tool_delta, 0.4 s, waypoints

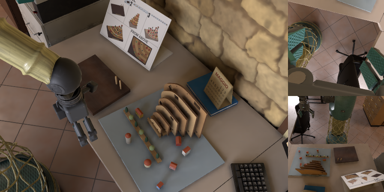R -193 766 448, 0 100 0, 52 0 -86, 112. Base. Camera 1217, 0 81 59, 100 0 0

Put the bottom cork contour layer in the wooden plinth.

R547504518502502483451 B500500500
